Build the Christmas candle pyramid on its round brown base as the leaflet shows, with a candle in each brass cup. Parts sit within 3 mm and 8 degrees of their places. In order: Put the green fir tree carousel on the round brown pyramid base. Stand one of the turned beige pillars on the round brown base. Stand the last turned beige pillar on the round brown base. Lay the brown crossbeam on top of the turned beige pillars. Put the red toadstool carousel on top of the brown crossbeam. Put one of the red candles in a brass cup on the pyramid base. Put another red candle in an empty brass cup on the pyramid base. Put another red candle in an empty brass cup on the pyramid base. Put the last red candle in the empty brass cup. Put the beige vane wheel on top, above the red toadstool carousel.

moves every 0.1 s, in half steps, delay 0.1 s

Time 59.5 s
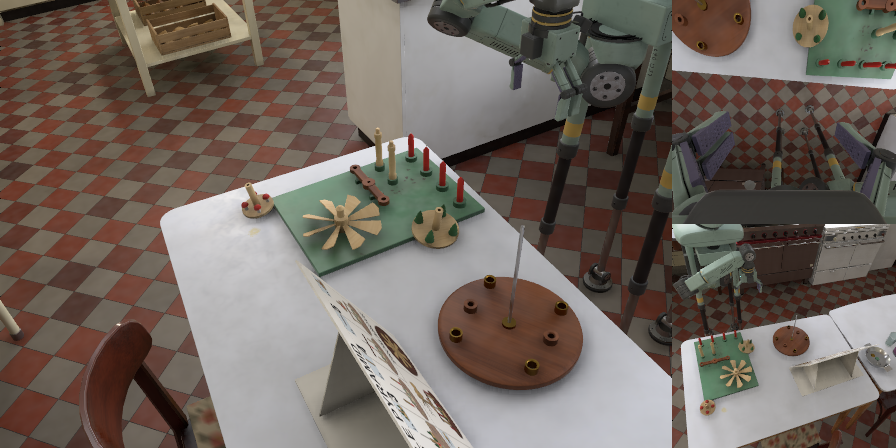C539 R579638495500600500453500588120e550620569

hold
B505498500
B516492500
B528487500
B533485500
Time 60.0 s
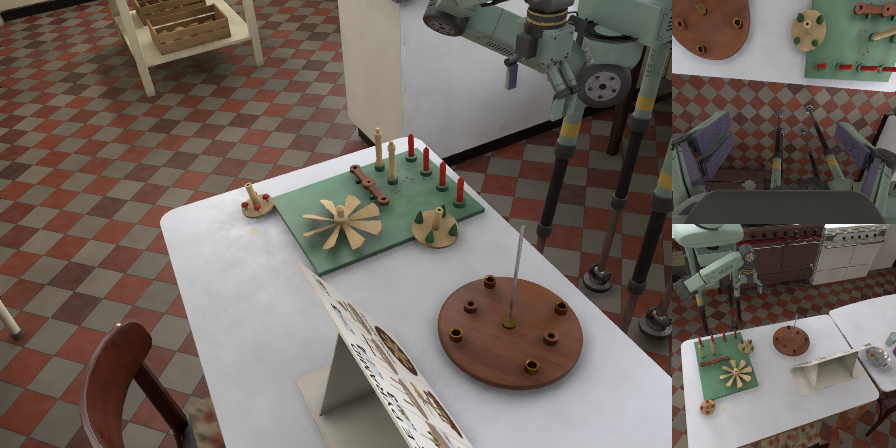C539 R570638495500600500453500588120e543620568

B527487500
hold
hold
hold
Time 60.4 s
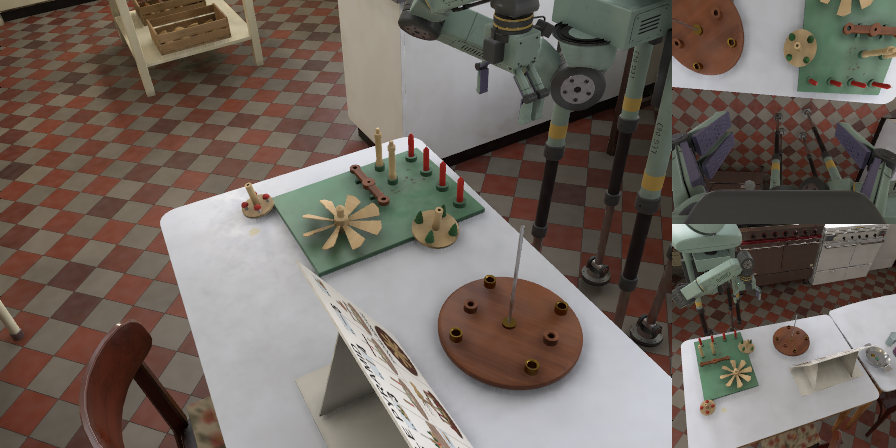C539 R565638494500600500453500588120e535620568

hold
hold
hold
hold
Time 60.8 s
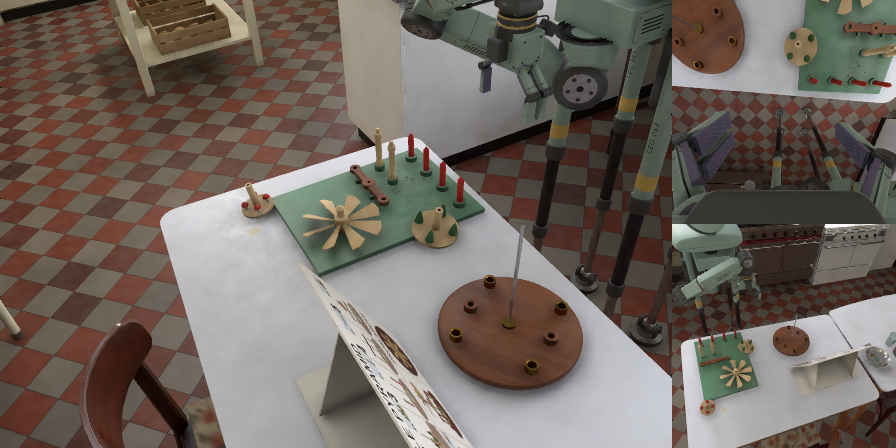C539 R565638494500600500453500588120e536620568

R483526495500500511460e512484520
R463556489497502523460e515486531
R449576487498502531460e505502524
R442588482498502537460e496514516
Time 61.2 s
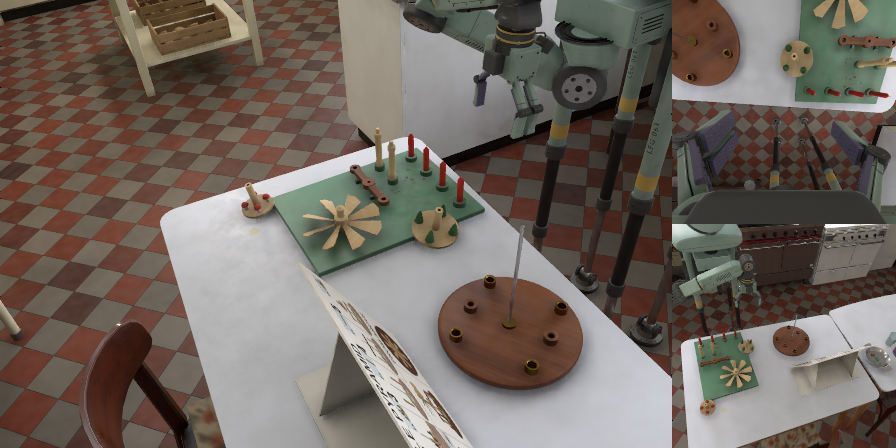C539 R558648492486599499454494589105e537619572

R440594481496502541460
R440594484495504540460
R442594485495504540460
R446590487496502538460
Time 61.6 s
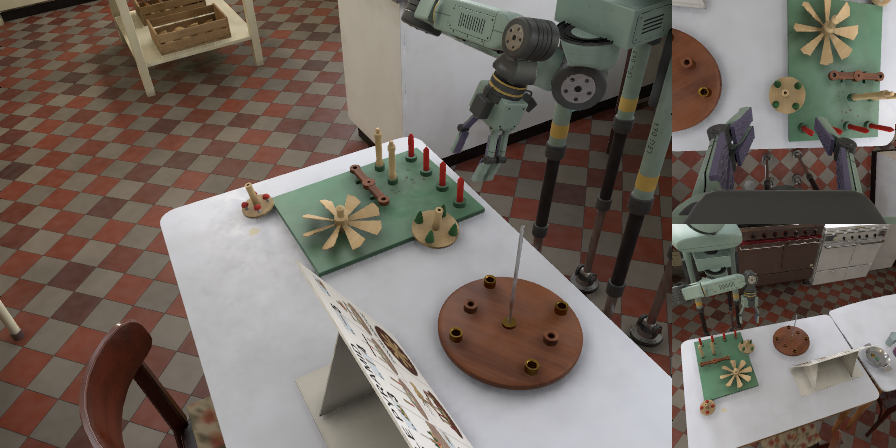C539 R544671488455589498461482590064e536621573

R459578491499500533463
R473558493499500524500e486520486
R487530496497500514500e486526489
R496512499e493516496
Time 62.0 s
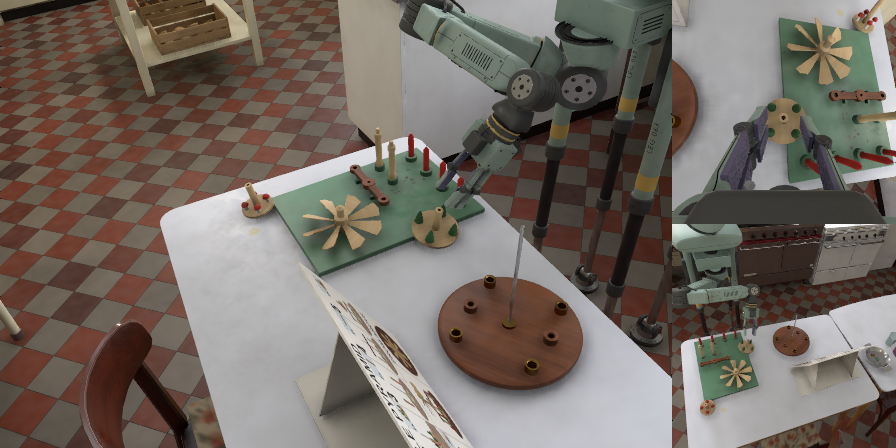C539 R539681487442582497464478591032e534625569

Re499502501
hold
R499504501
R493524504
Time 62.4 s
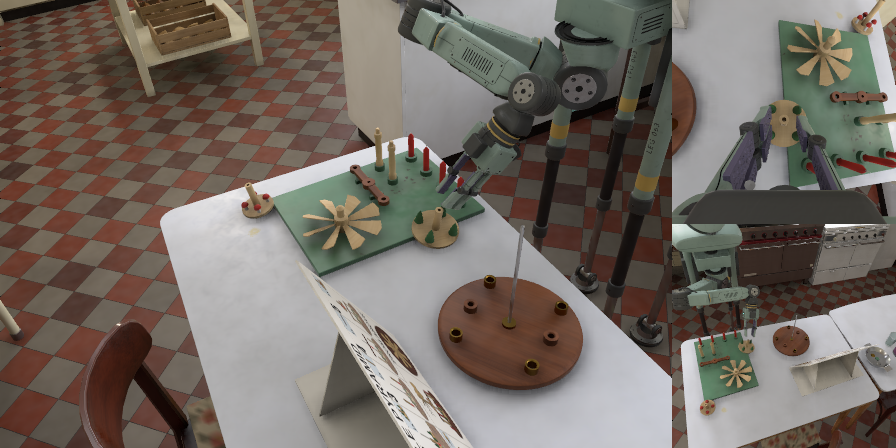C539 R539681487442582497464478591032e534625569

R486546506
R482556507501500499500
R483550506
R487538504
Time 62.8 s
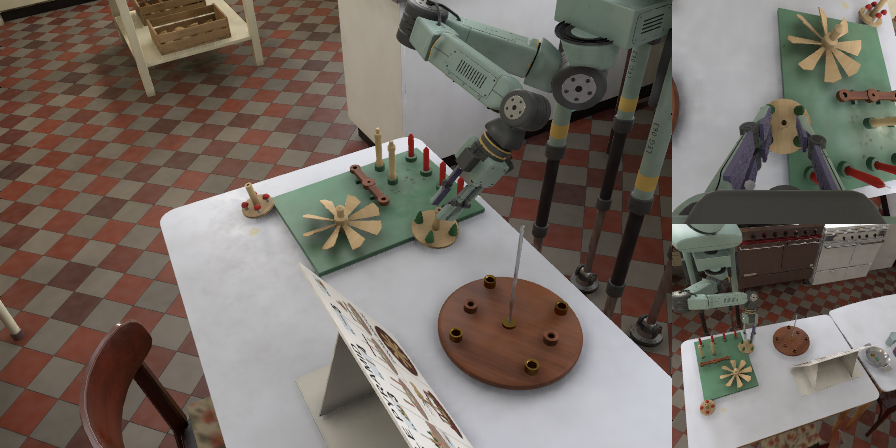C539 R535693488443582498464477591032e533629571

R492524503
R496512501
hold
hold
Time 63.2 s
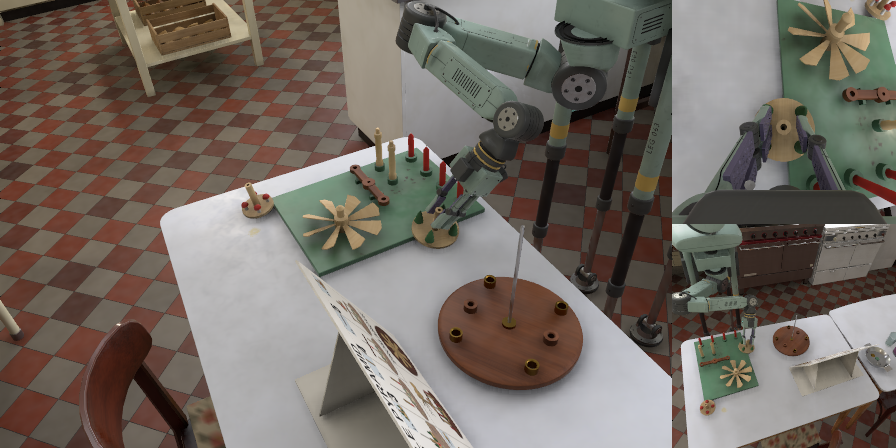C539 R534695489443582498464477591032e532631571

R500498500500500500475
hold
hold
hold
hold
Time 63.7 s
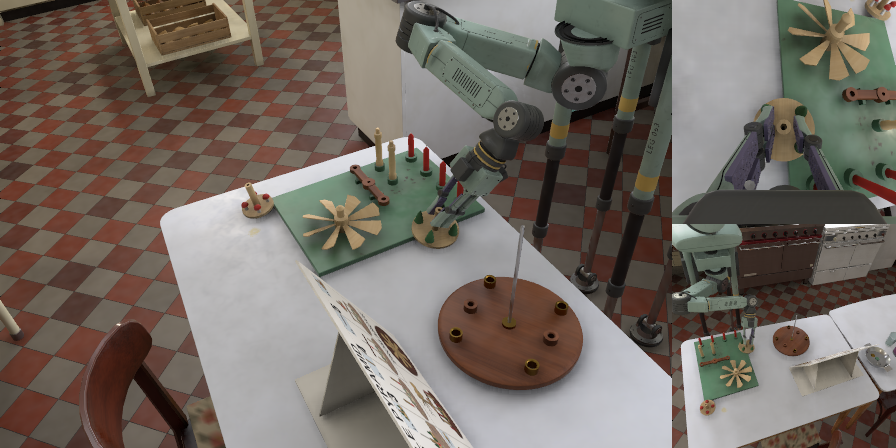C539 R534695489443582498464477591016e532631571

hold
hold
hold
hold
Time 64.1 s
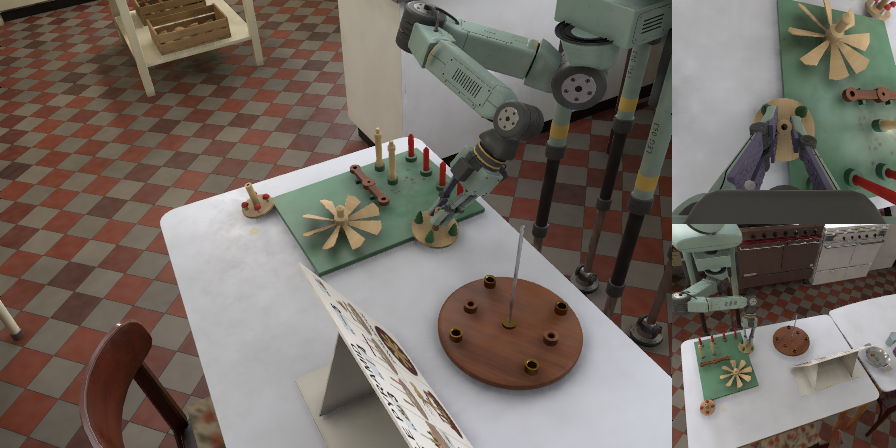C539 R534695489443582498464477591015e532631571

hold
R500496500
R500482500e500488503
R500466500e500474503
R501456501e500462503
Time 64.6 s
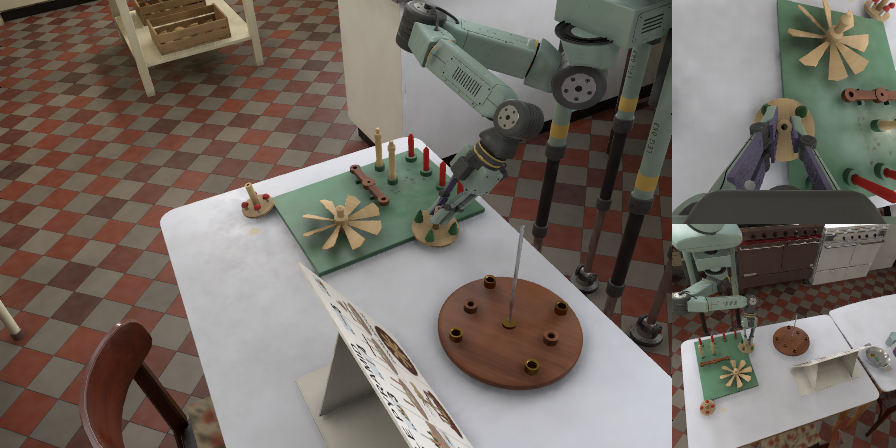C539 R534691489443582498464478591015e533628572

R501456501e500458503
R500460500e499460501
R499464499e500462500
R500470500e500466500
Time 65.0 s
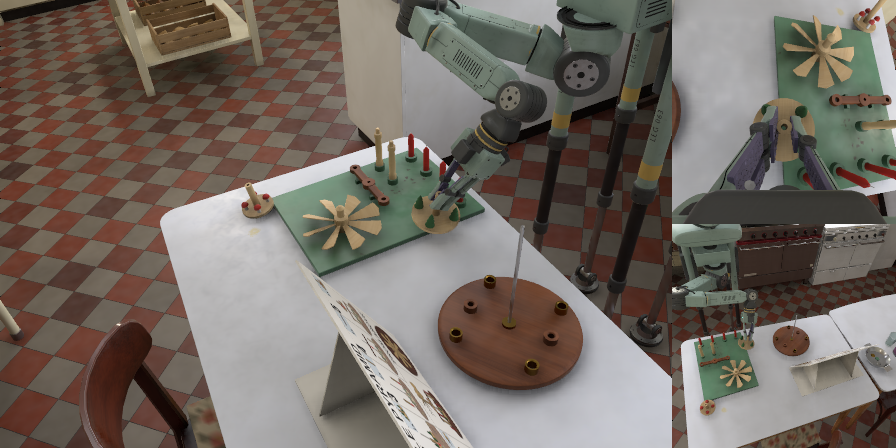C539 R534682489443582498464478591015e533620572

R500484500e497476500
R500496500
hold
hold
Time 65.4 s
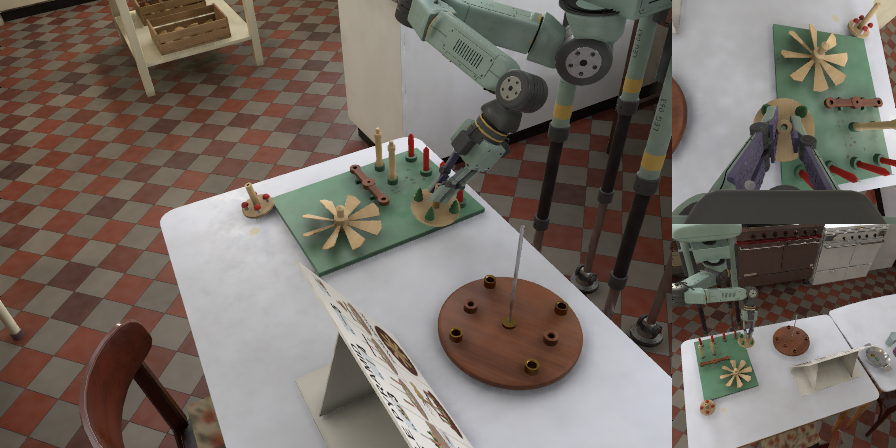C539 R534680489443582498464477591015e532617571

hold
R501468493497494500500
R505436483496488499500
R511418469496482496500
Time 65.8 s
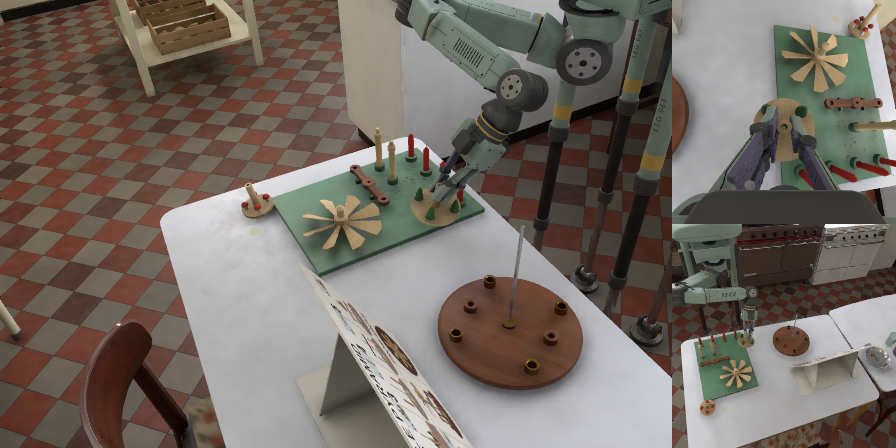C539 R535673487443582494460479589015e534614573

R515412453496480496500
R519412437494478497500
R522418429494478497500e495482459
R524424423493478496500
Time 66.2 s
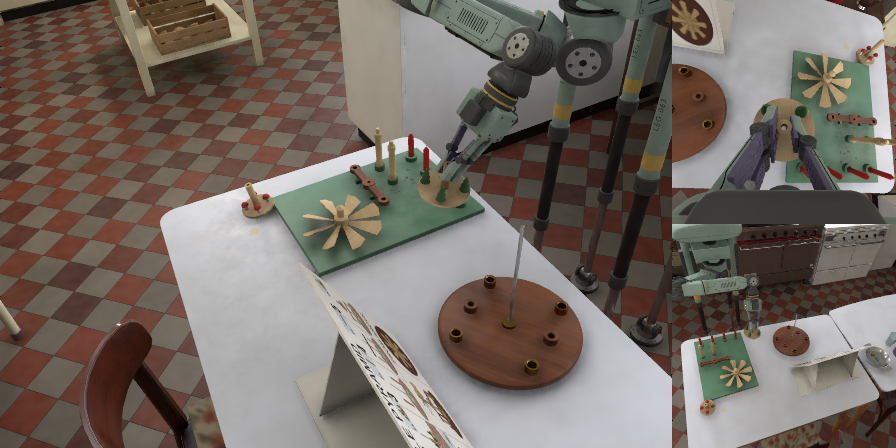C539 R538657477447583484448483583015e534609568

R524430420493480496500
R526434416493480496500
R528436413493478496500
R528442413496478496500
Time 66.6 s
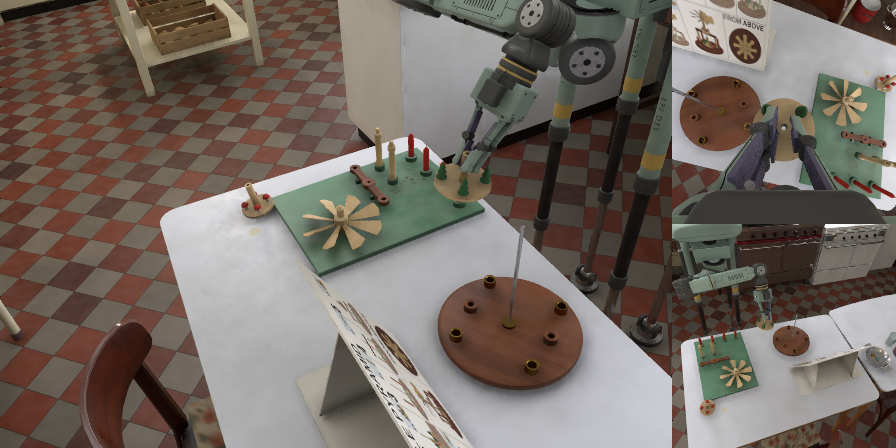C539 R544642459454584473435489575015e535605555

R530444409494478497500e503494425
R530452406493478496500e495524414
R531460405494478494500e499524412
R531474402494480494500e510510418
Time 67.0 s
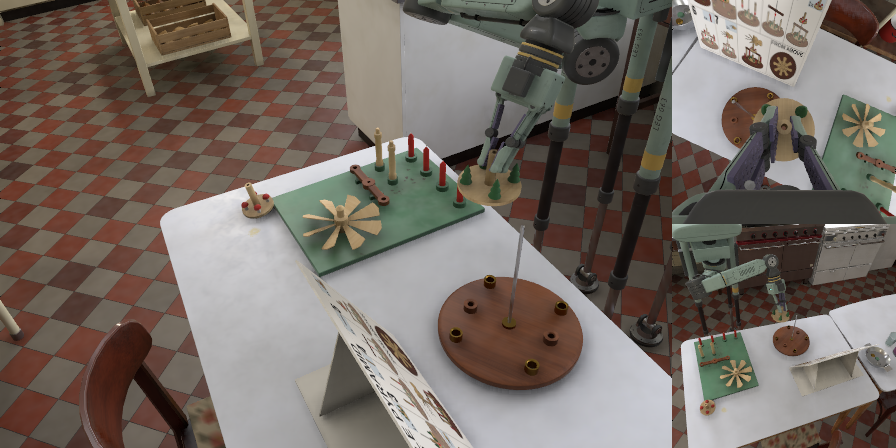C539 R551630437463585462422494562015e535606537

R531486405494480494500e515506428
R522510432494484497500
R511528460496488499500
R504524484
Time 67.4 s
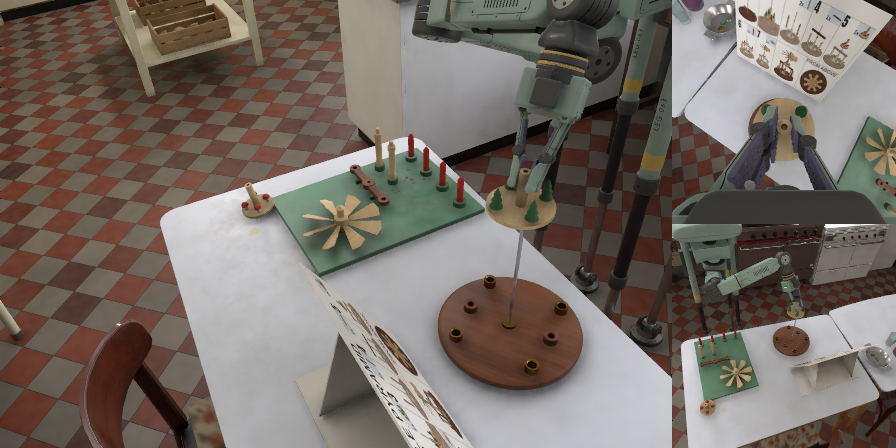C539 R556630423470585456416498553015e537608526

R503510497499498499500
hold
R499500501
hold
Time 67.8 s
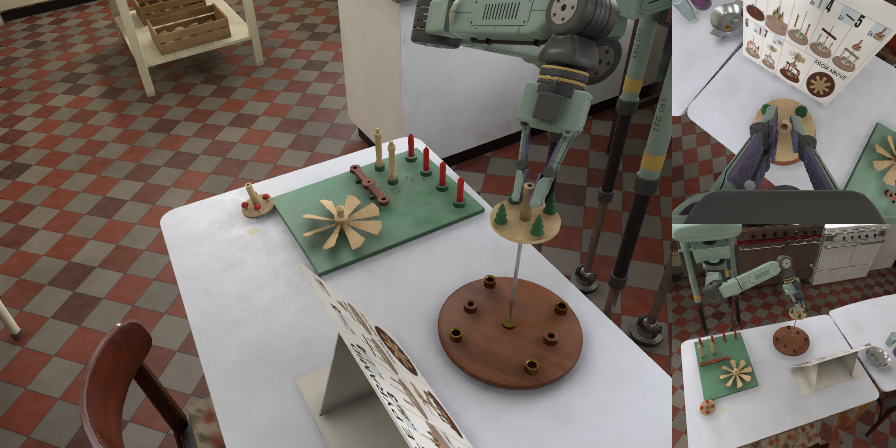C539 R557632422471585455414499552015e537609526

hold
R501508504
R502516507
R500520506
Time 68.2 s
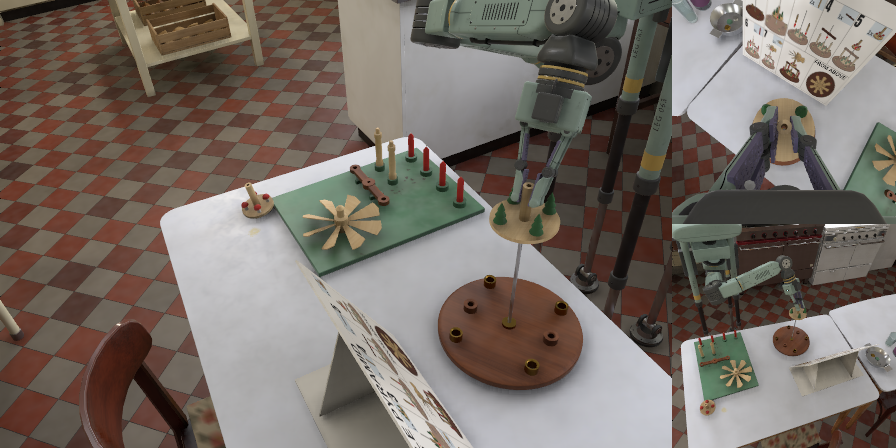C539 R557634422471585455415499552015e536610527

R500522503
R500534500
R500550500
R500566500
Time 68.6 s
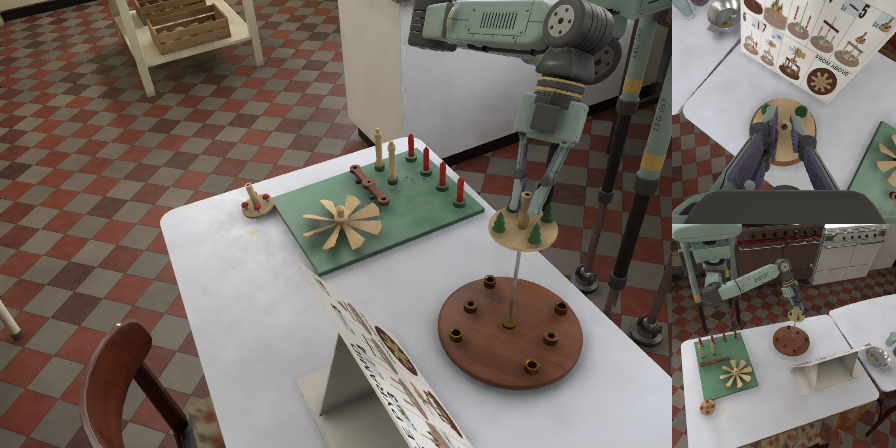C539 R557641423471585455415499552015e535613528

R499578501
R499588501e485546504
R500588500e486548503
R501590501e487546504
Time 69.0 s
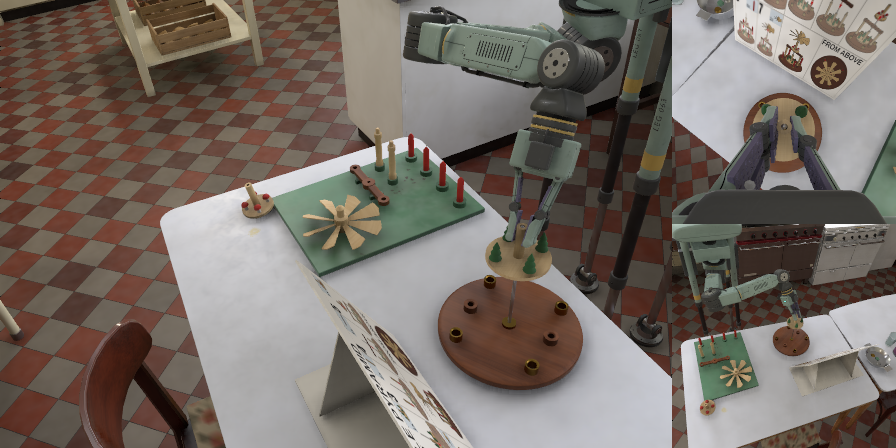C539 R557659422471585455414499552015e532622529

R501586501e492542500
R500586500e492540503
R500586500e493542502
R500576500e493538504
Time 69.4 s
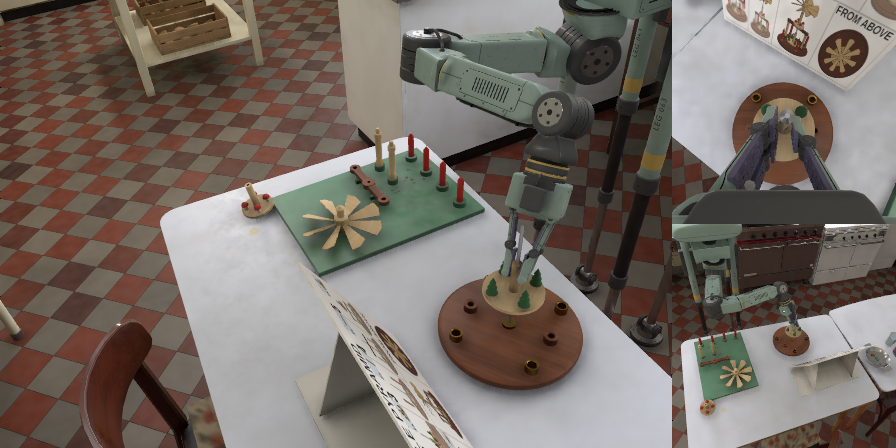C539 R557676422471585455415499552015e530631529

R501566501e496534501
R501550501e497530500
R500536500e499520499
R499518501
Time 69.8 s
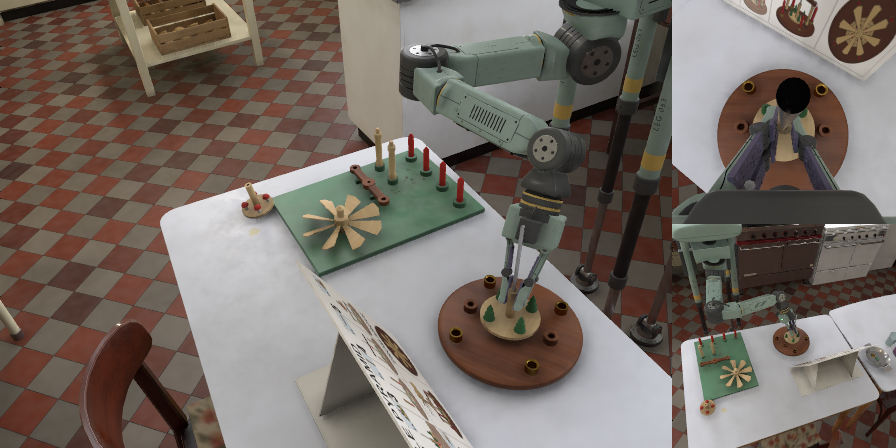C539 R557689423472585455414499552015e529637529

hold
hold
R500504500500500500517
hold
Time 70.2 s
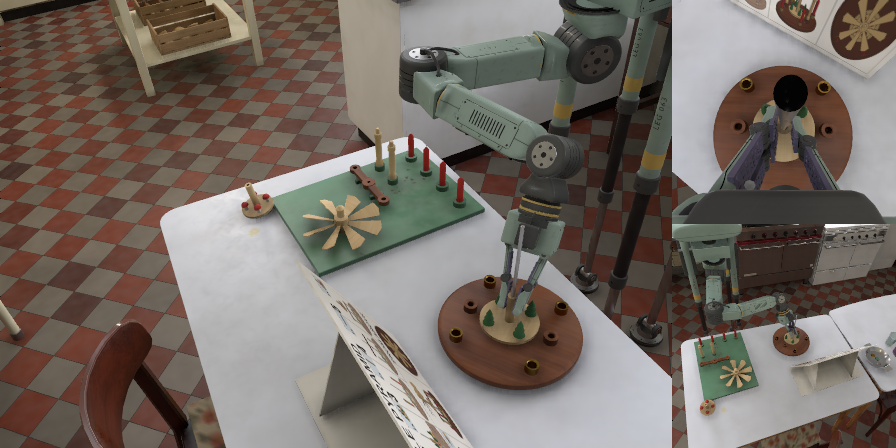C539 R557690423472584454414499552015e529638529

R500500500
hold
hold
hold
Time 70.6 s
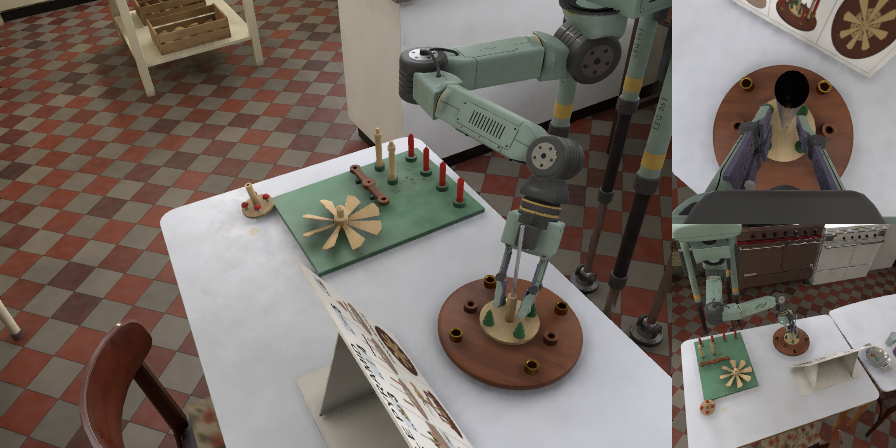C539 R557690423472584454414499552032e529638529

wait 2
R507476513500500500504
R517450528
R523430545503504497500
R522422558506508497500
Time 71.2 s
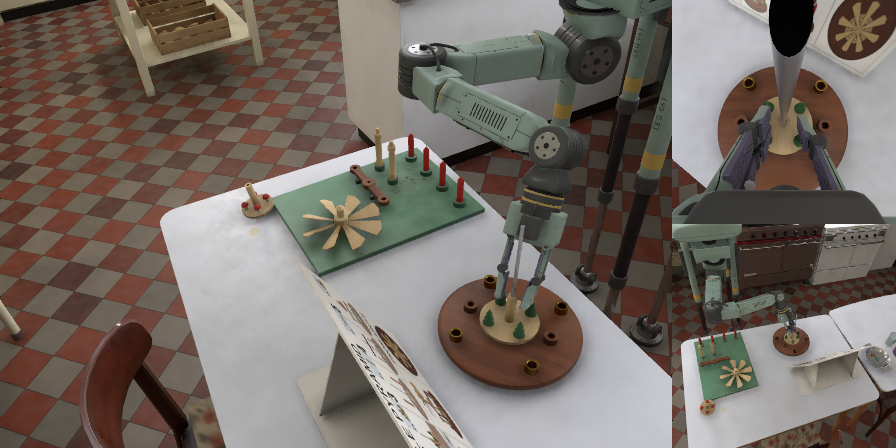C539 R560681428472585455415499553036e529632532

R511430575508512494500
R501442591511516491500e497470555
R490454599513518490500e497478567
R485460605513518490500e498486574
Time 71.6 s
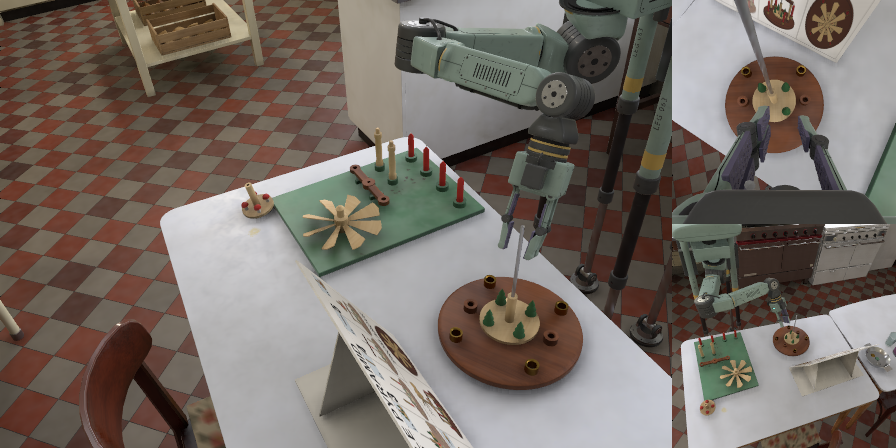C539 R561669444472588462420500560036e528625544

R479468605513516490500
R473472605513516490500
R468476605513518490500
R465478605513518490500
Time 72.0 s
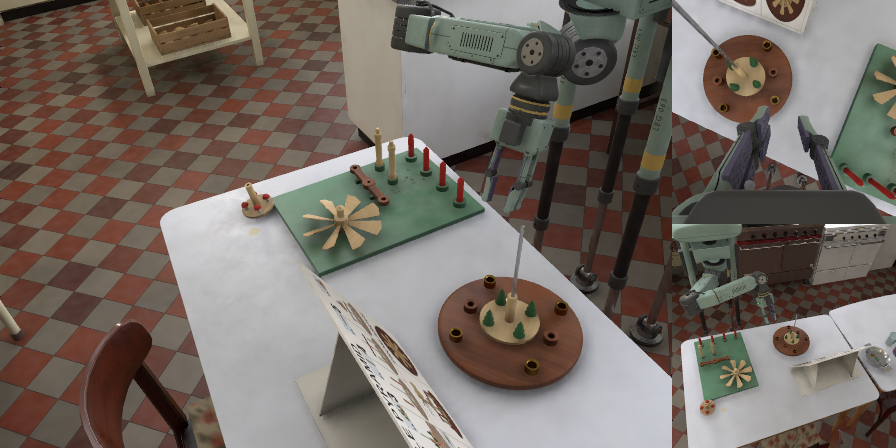C539 R555662469474593474429500570036e529624562

R460482604511518489500e523492600
R459484602511518489500e533480607
R452486604510518490500e540486606
R449488601510518490500e550478604
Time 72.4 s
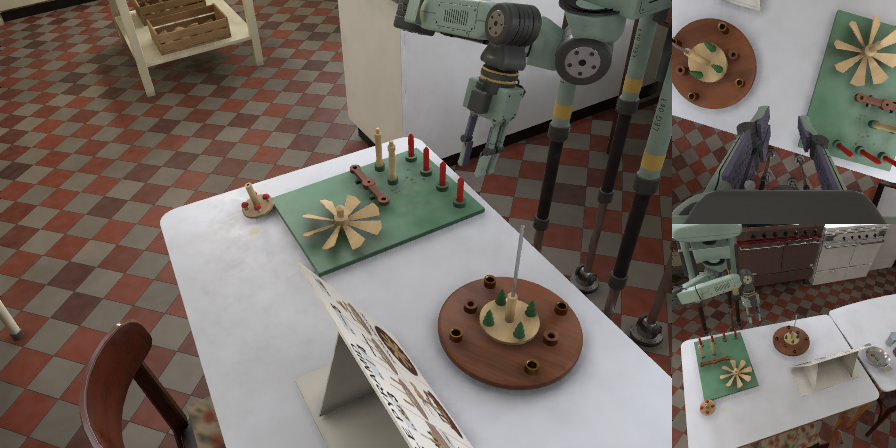C539 R546658490478596483438500579036e535622584

R445494600510518487500e552486595
R446496596510518487500e546498579
R441500596510518487500e553486574
R439502591508516489500e550490566
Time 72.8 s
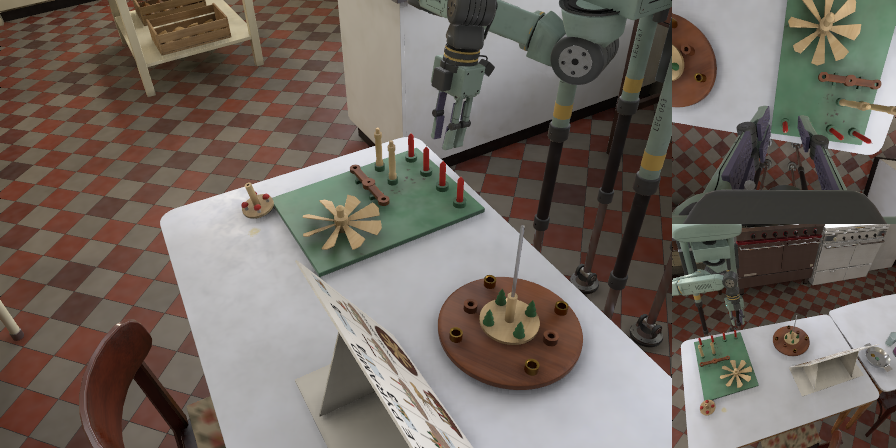C539 R535657508485598491448500585036e546619603

R436508589505518489500e543502553
R432518587507518487500e543490545
R433530583507518487500e536488532
R440538573505516489500e520506522
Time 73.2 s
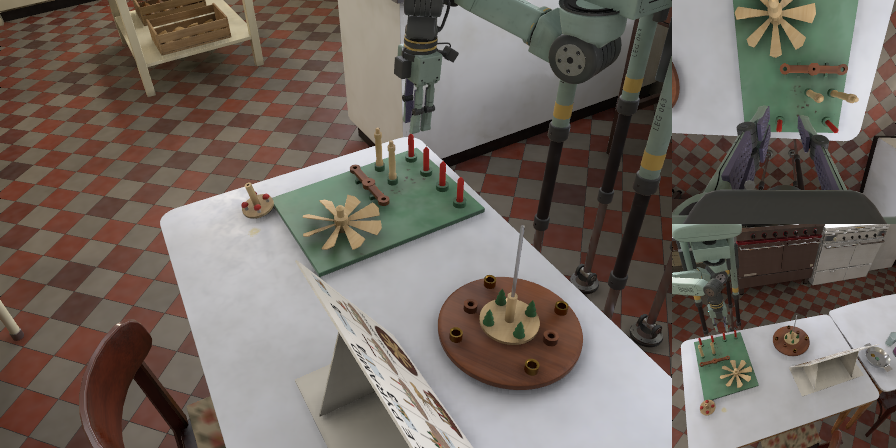C539 R519661529495600497460501592036e555618613

R457546550506512491500
R474548527506510494500
R489530509503506497500
hold
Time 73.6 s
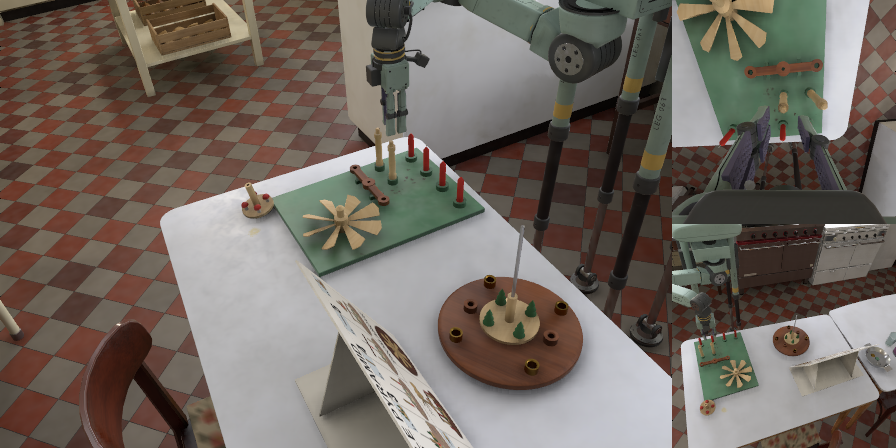C539 R513669537501600500467500594036e555622615

R500500500
hold
R501504499
R501524496
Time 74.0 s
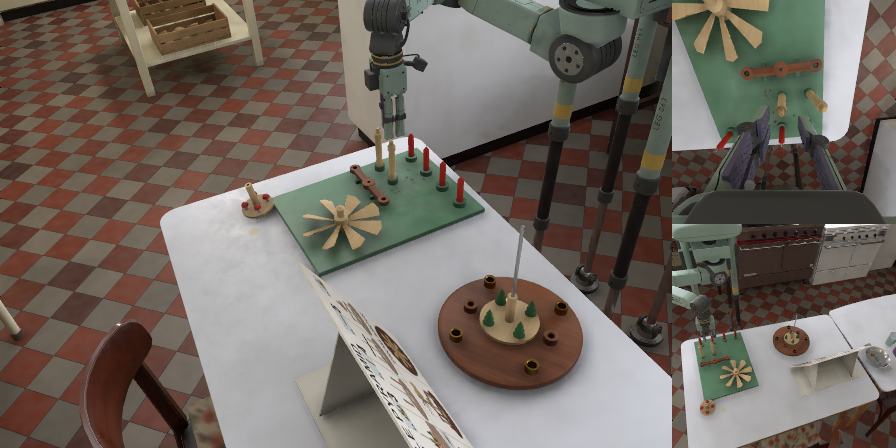C539 R513670537500600500467500595036e555622615

R501546493
R500556494
R500554497
R500540500
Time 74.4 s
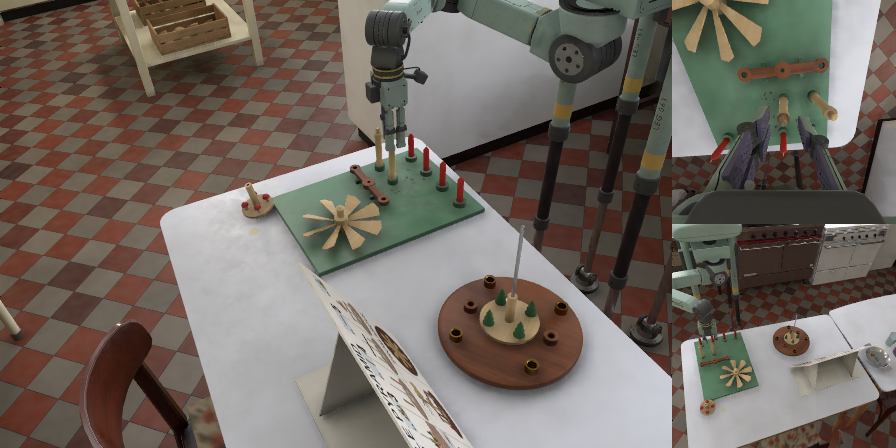C539 R513680535500600500467500595036e554627615

R500528500
hold
R500502500
R500500500499500501472
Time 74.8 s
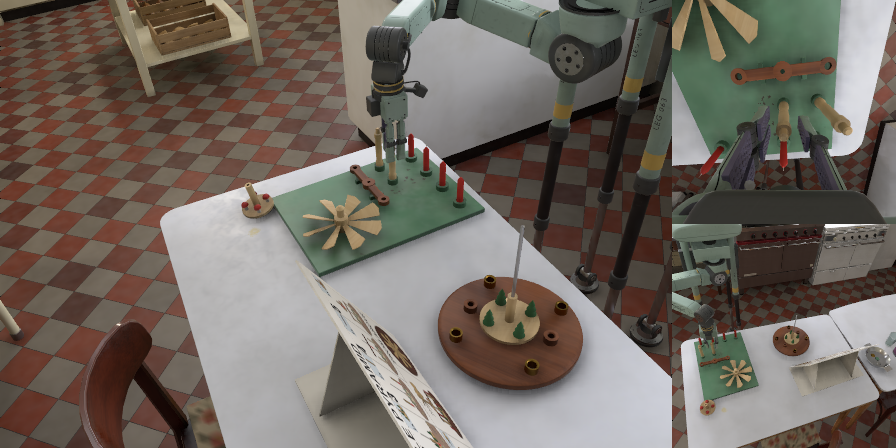C539 R513684535500600500467500595036e554629615

hold
R500500500500500500500
hold
hold
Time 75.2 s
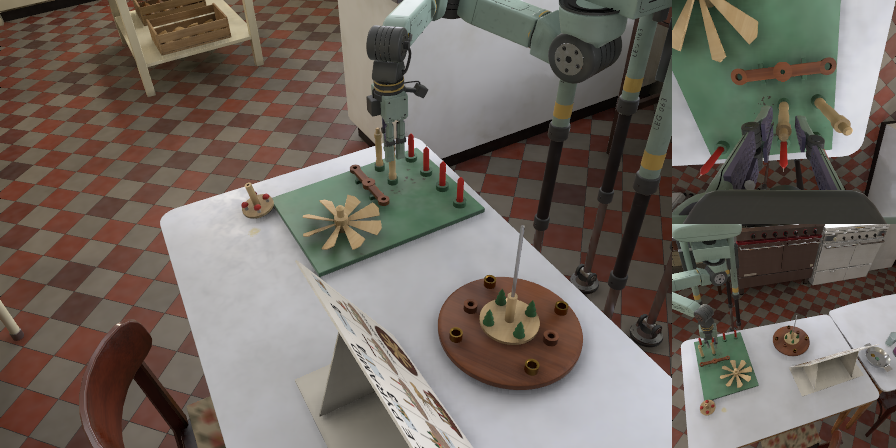C539 R513684535500600500467500595021e554629616

hold
hold
hold
hold
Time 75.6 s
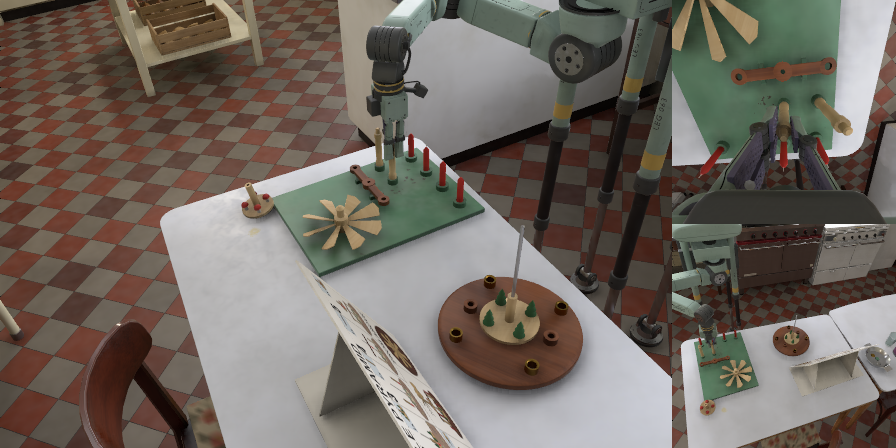C539 R513684535500600500467500595015e554629616

hold
R500466500
R504434496
R524418478
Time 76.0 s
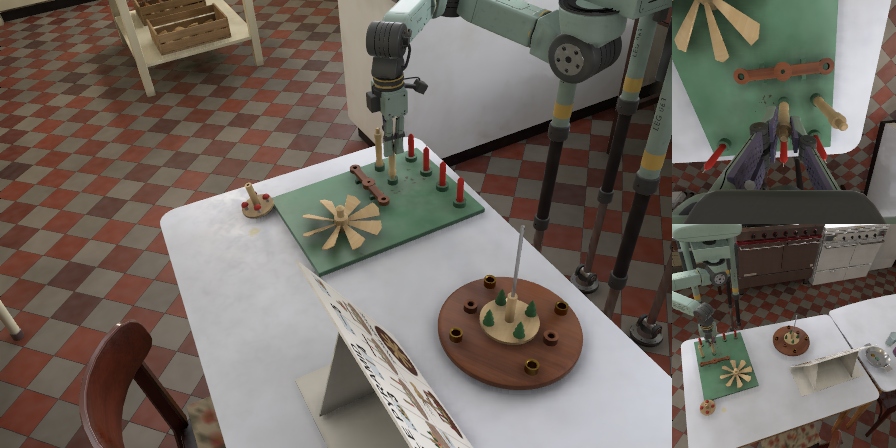C539 R513675535500600500467500595015e554626615

R546424458
R561432440
R567446431
R565462430
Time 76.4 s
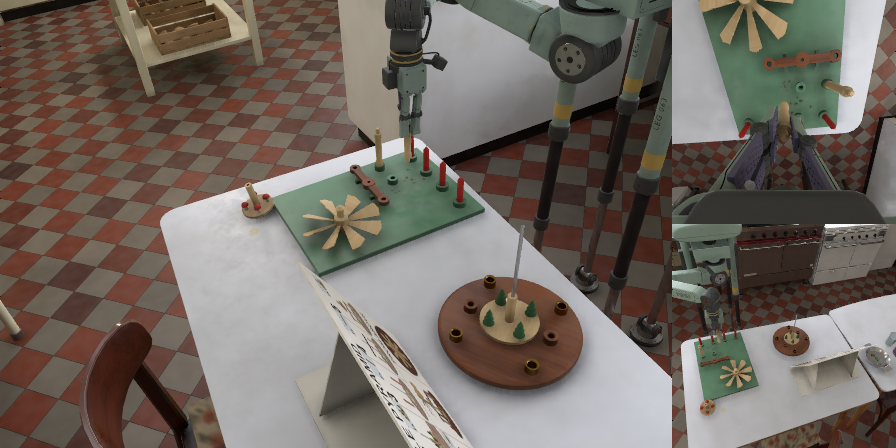C539 R527661522499600500467500595015e551616609

R560470436
R535484461e491476475
hold
hold
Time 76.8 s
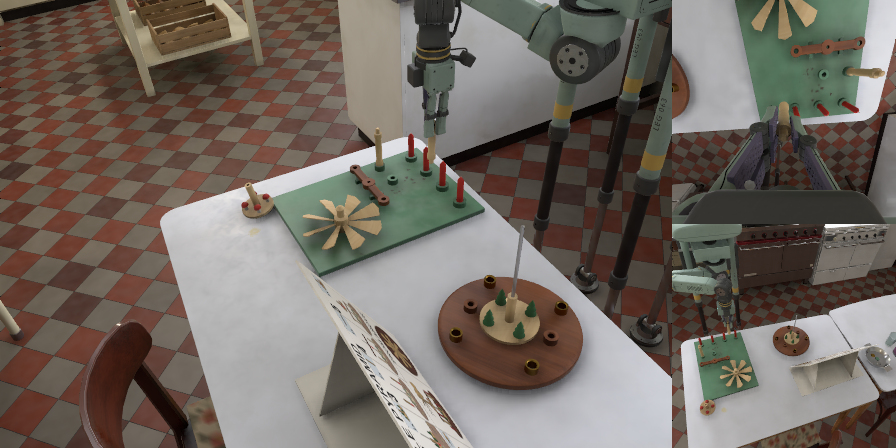C539 R533658515500600500467500595015e549611603

hold
R521492476
R542484448
R556480426
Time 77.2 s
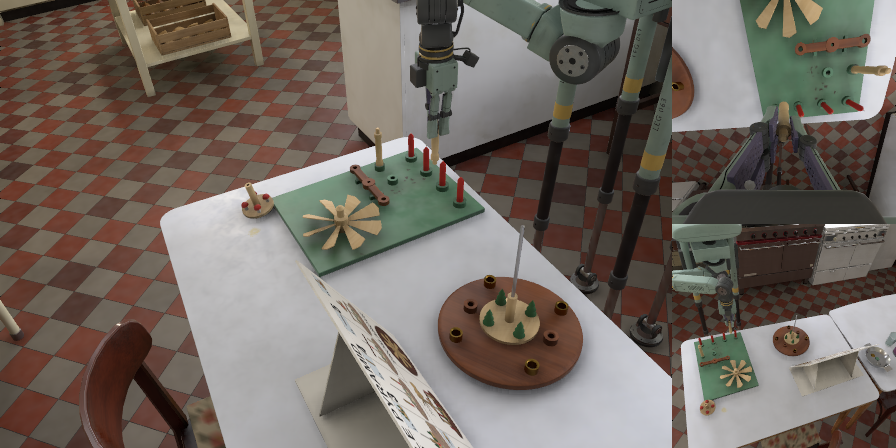C539 R539656508500600500467500595015e547609599

R557482416e462482424
R558482409e455494409
R558484406497500500500e460494403
R555488403e462502396
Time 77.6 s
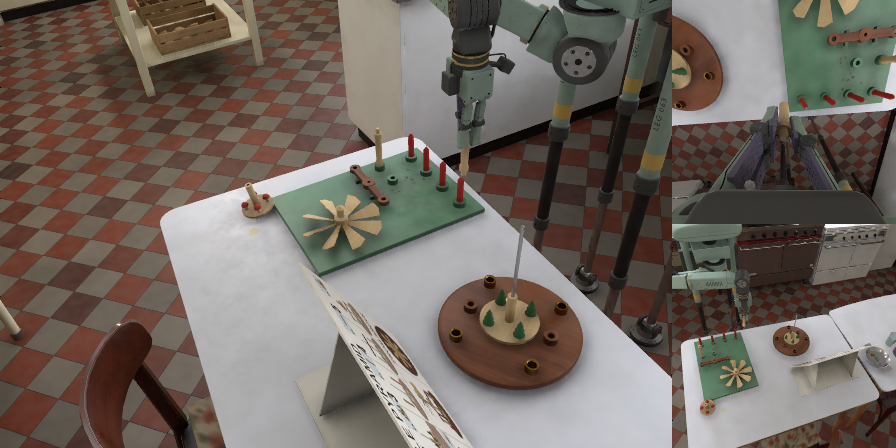C539 R551652489499600500467500595015e539605580

R551490402e470500387
R545494399e481494387
R542496396e483510380
R538500395e490514381
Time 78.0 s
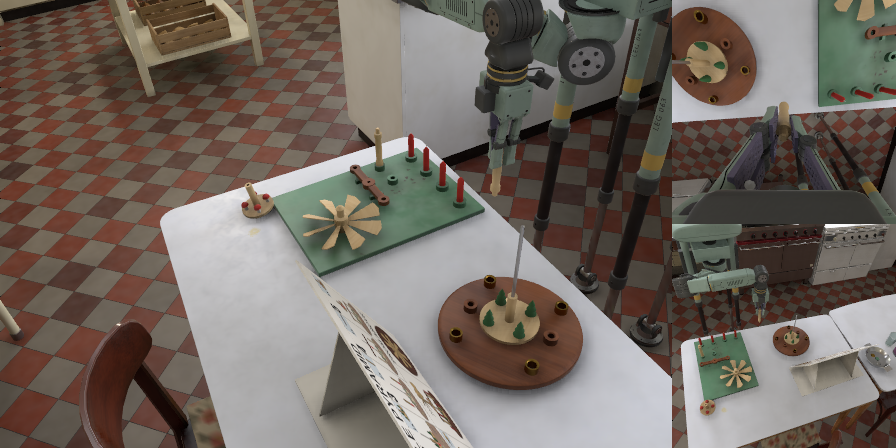C539 R560651469500600500467500595015e534606554

R532506395
R530510395
R527512395
R521518392
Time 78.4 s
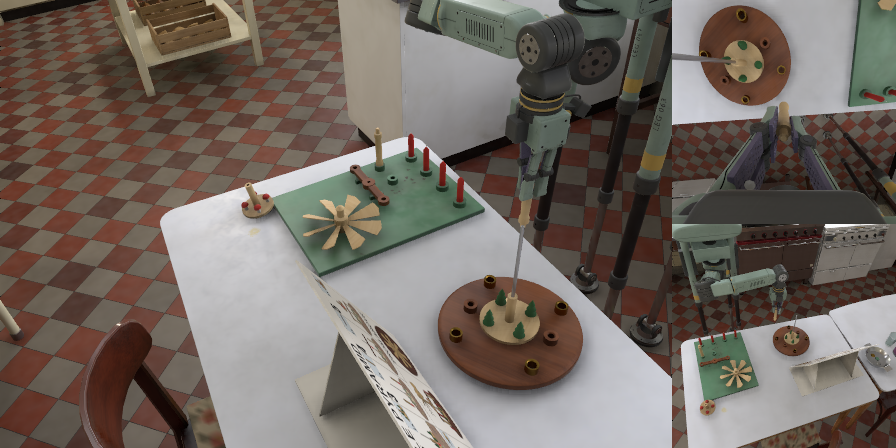C539 R568653444500600500467500595015e537606530

R517524394
R511534394
R508544399497500503500
R506558411
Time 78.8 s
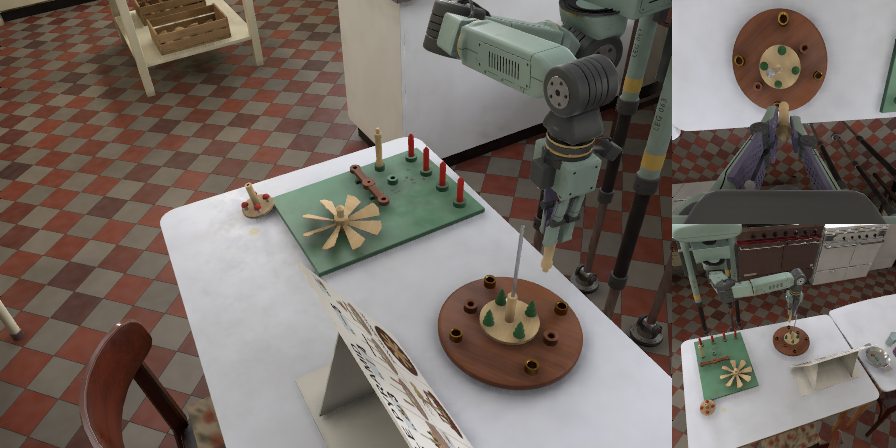C539 R571660424499600501468499595015e544610509

R502570424
R499570449
R497556477
R496532493
